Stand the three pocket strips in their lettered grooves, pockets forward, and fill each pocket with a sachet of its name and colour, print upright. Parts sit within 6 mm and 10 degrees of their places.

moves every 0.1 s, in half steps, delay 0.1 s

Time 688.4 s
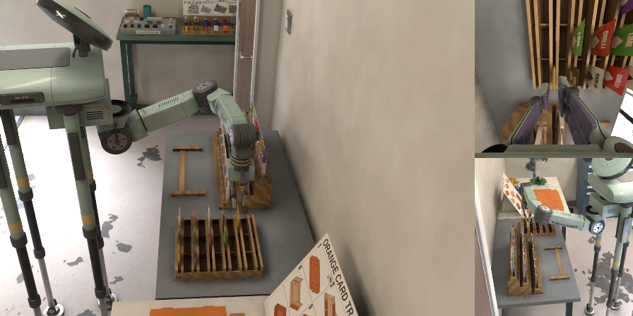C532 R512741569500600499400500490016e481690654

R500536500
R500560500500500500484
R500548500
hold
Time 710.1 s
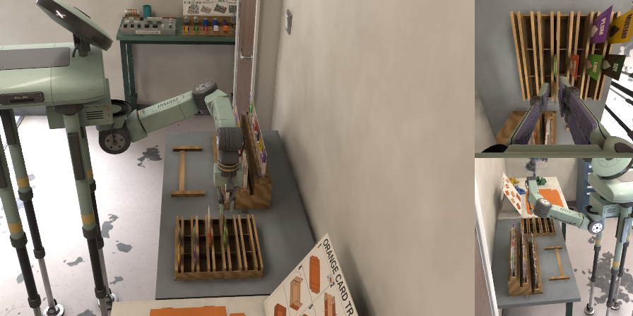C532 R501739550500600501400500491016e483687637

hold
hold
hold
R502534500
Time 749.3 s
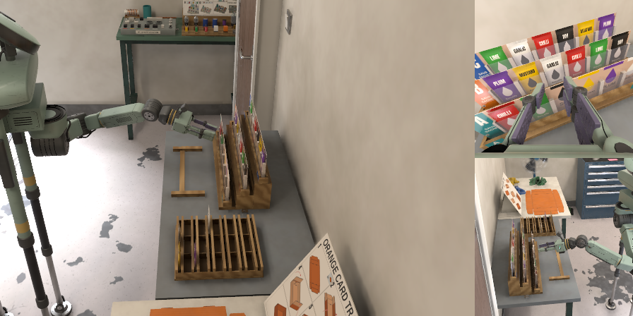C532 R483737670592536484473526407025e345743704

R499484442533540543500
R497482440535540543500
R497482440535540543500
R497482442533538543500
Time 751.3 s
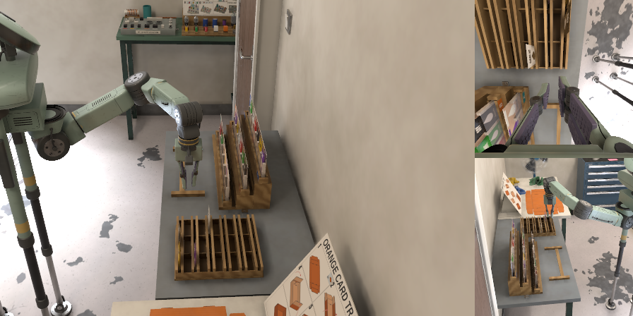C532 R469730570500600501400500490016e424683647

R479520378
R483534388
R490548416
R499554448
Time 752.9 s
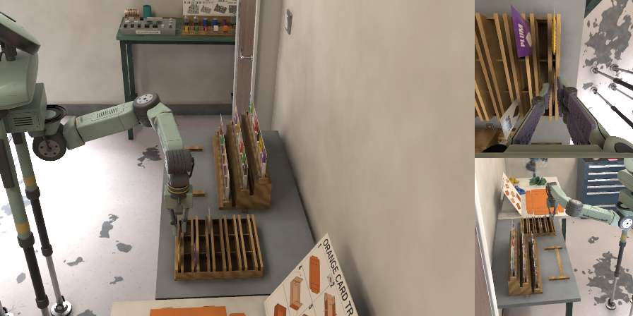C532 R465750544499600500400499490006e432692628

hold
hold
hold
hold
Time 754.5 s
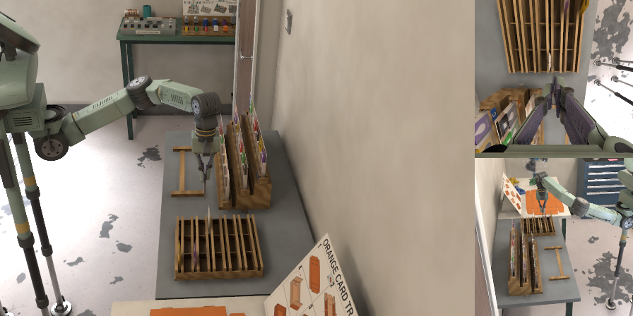C532 R487721581500600495400500491004e425684645

R559504613498500498500
R547504619498500498500
R531504625496500498500
R513506624494500500500
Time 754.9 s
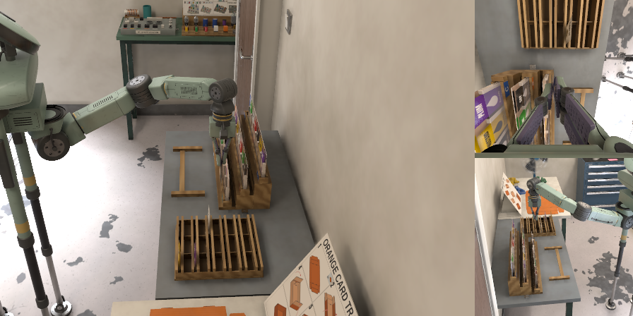C532 R497722606501600492400500491004e422687655

R501506626496500500500
R495508630496500500500
R495508630496500500500
R495508630494500500500
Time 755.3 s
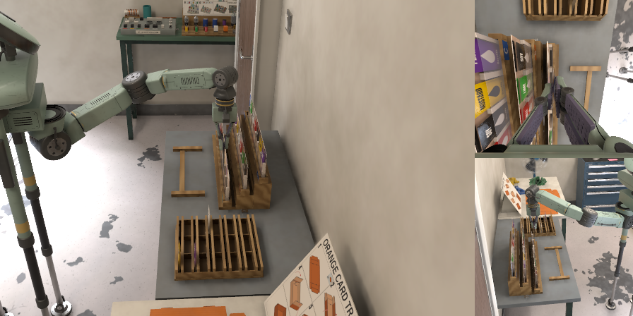C532 R497723634501599488400500491004e414690668

R495508626
R495510628496498498500
R499514620
R500518606498500500500
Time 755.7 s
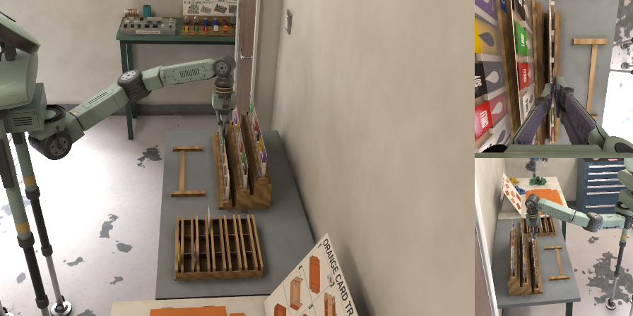C532 R496725661502599484400500490004e409693676

R502524576
R503526538
R502520512
R500510508
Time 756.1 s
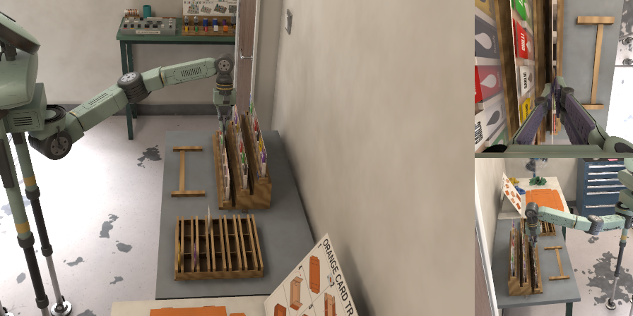C532 R496730671501599484400500490004e409696677

R498510502508500500500
R500518484522500501500
R499532474528500503500
R500546480518500502500
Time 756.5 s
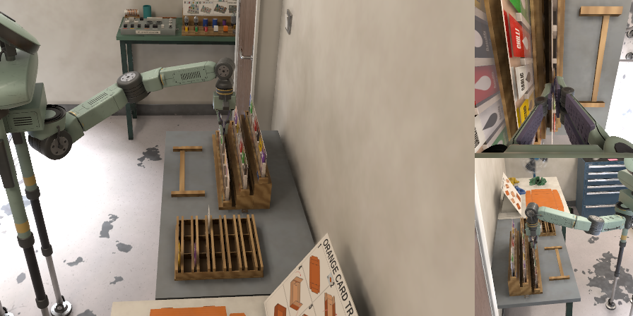C532 R496734669500600497400500491004e408695678

R498548492506500500500
R498526498
hold
hold
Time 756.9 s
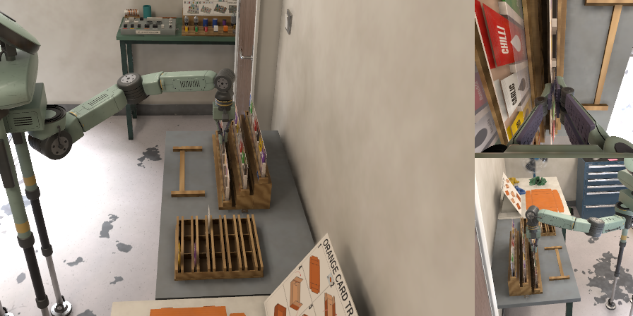C532 R496741668500600500400500490004e408697679

hold
hold
R500500500500500500510
hold
hold
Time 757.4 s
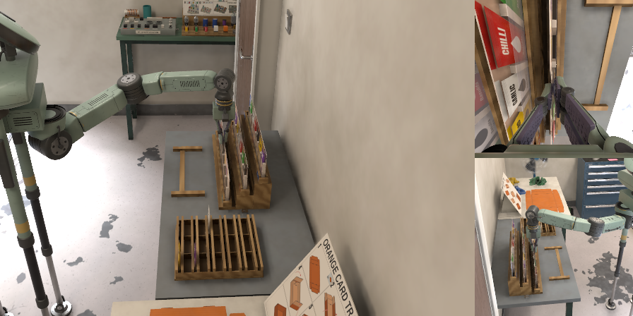C532 R496741668500600500400500490014e408697679

hold
R500498496
R495484466
R486468428
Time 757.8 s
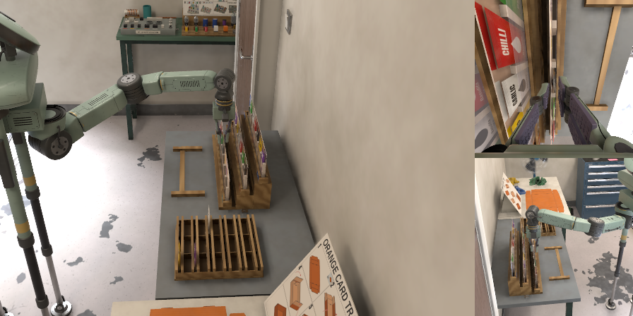C532 R495740665500600500400500490016e408696679

R480472394
R477490379
R477500369500500502500
R477502369
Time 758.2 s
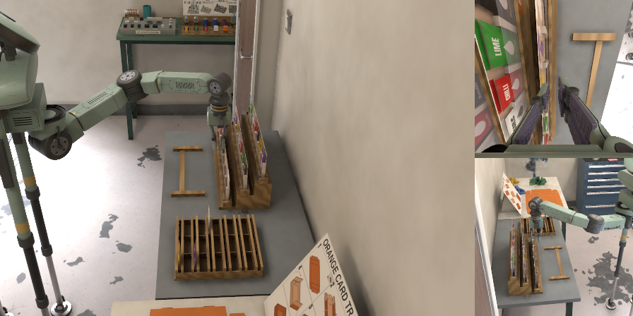C532 R491736640500600500400500490016e409693676

R475500369
R475500371
R477500369
R477502369
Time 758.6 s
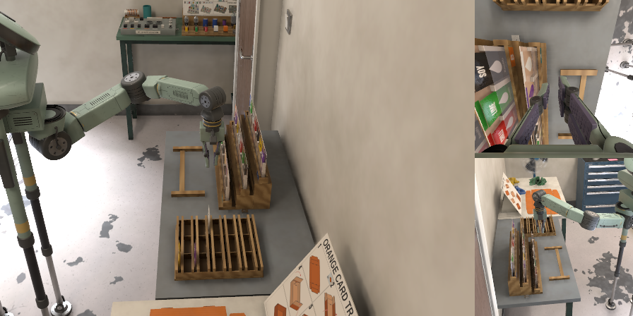C532 R486736612500600501400500490016e416691667

R475502371
R473500371
R473500373
R473500369
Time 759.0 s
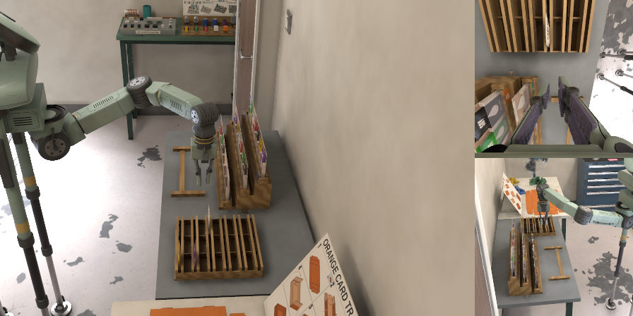C532 R480736584500600501400500490016e424689653

R473500369
R473500373
R471500369
R471500369
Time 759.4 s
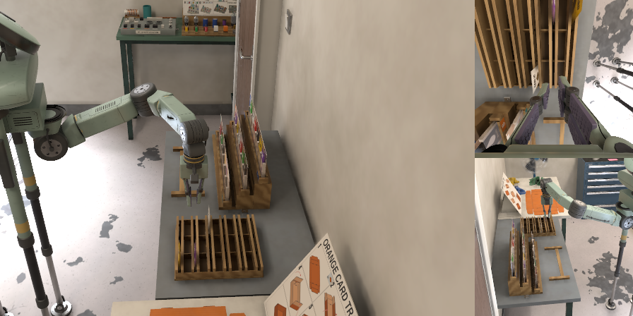C532 R474737556499600501400499490016e430689634

R471500369
R473502371
R479518390
R486534414
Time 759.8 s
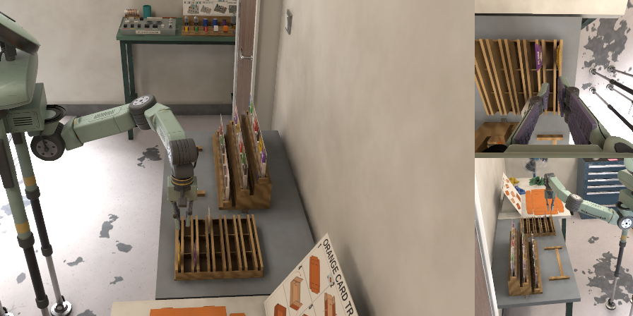C532 R468738530499600501400499490016e432690611

R495530452
hold
hold
hold
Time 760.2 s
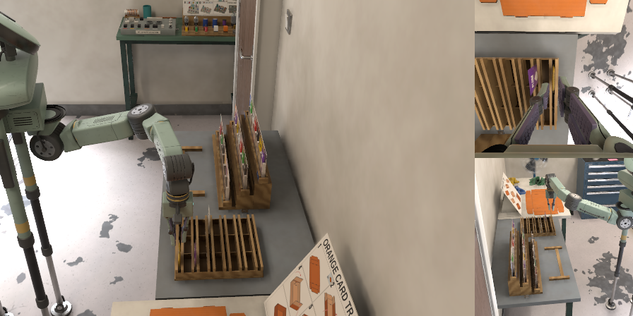C532 R467741524500600500400500490016e432692606

hold
R500500500
R500516500
R500548500
R500560500500500500484
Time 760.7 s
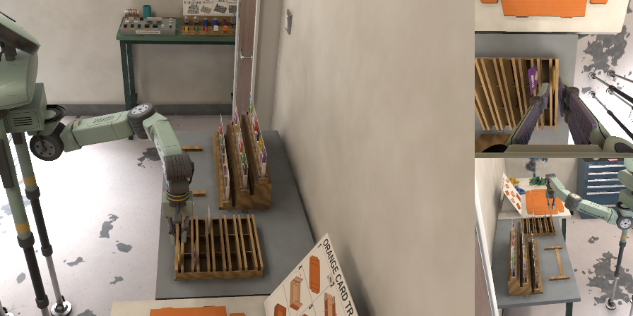C532 R468744524500600500400500490016e433694607

R500536500
hold
hold
R500500500
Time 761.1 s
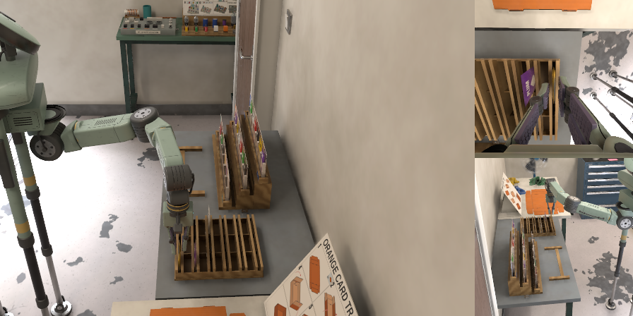C532 R467750524500600500400500490016e434696607

hold
hold
hold
hold
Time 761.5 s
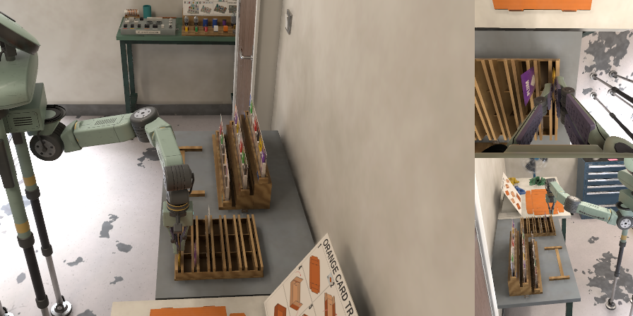C532 R467750524500600500400500490005e434696607

hold
hold
hold
R500478500
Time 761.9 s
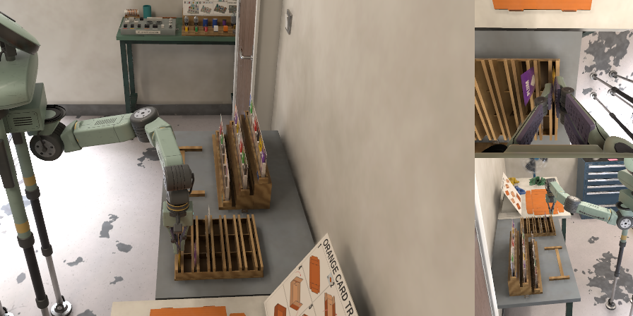C532 R467750524500600500400500490004e434696607

R500434500
R500396504
R502376510
R515392534
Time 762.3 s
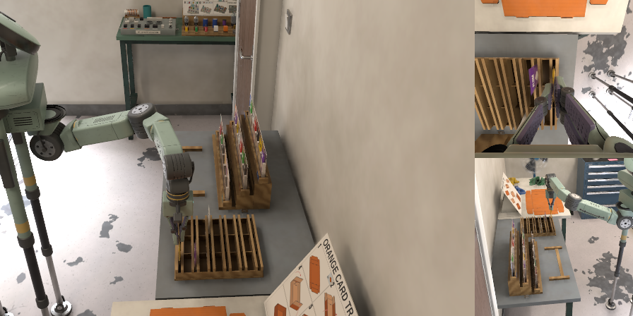C532 R468735524500600500400500490004e431687605

R530426571498500500500
R540464601
R547488615498500500500
R547498619498500500500
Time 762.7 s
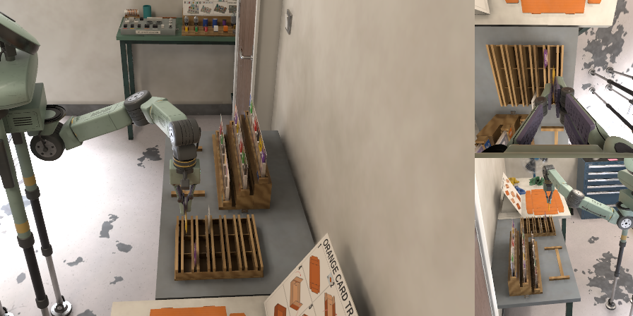C532 R474721541500600498400500490004e429683619

R547502619498500500500
R547502617498500500500
R549502619498500500500
R549502621498500500500
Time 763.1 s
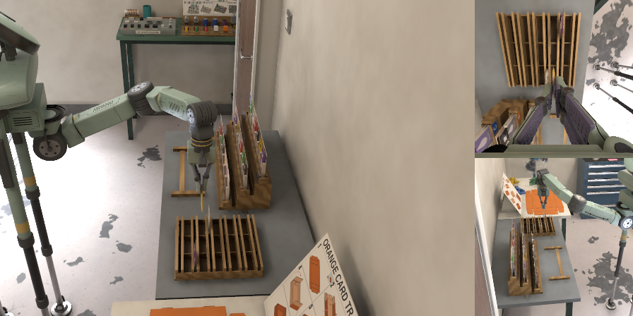C532 R484721566501600496400500491004e428684637

R547502621498500500500
R545502621498500500500
R541504621496500500500
R533506625496500500500
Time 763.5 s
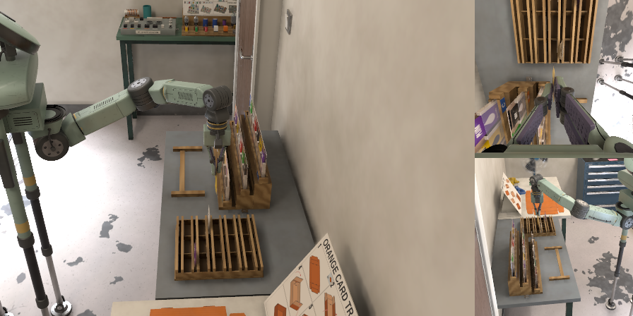C532 R494721592500600493400500491004e424687649

R519508628496500498500
R507508626494500498500
R501508624492500500500
R499510628492498500500
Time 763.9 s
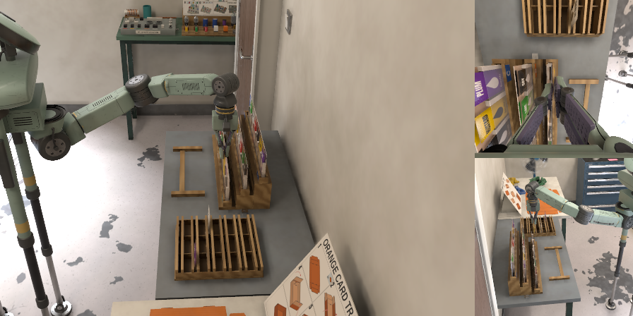C532 R498723619501599489400500491004e418690664

R499514626494500500500
R501516620496500500500
R502520604
R502524576
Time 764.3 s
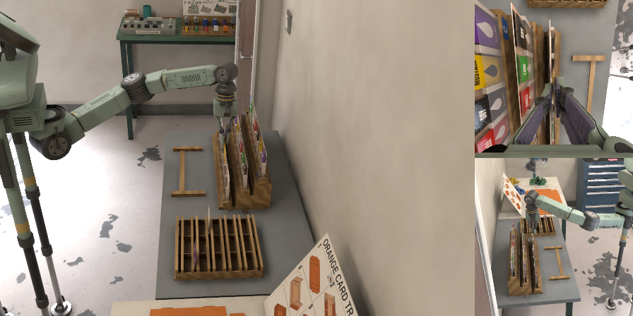C532 R498726645501599484400499490004e413694673

R501526538
R500520514
R500512508
R500510502508500500500
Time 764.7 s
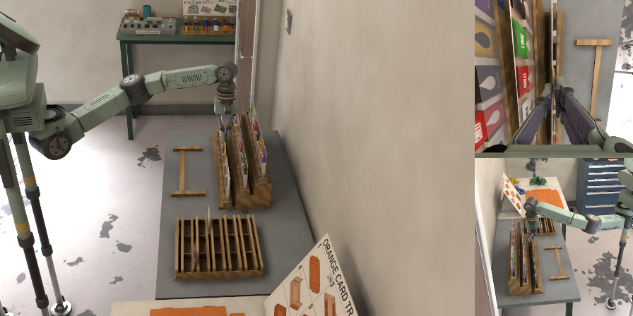C532 R498731653501599485400499490004e411696675

R500518484522500501500
R499530474526500501500
R498548480518500502500
R498548492
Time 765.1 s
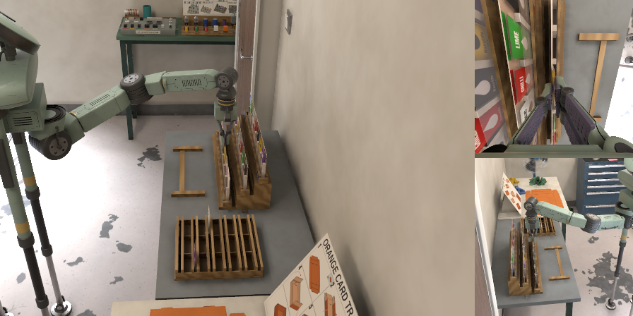C532 R498736650500600498400500490004e413696674

R500526498502500500500
hold
hold
R500500500
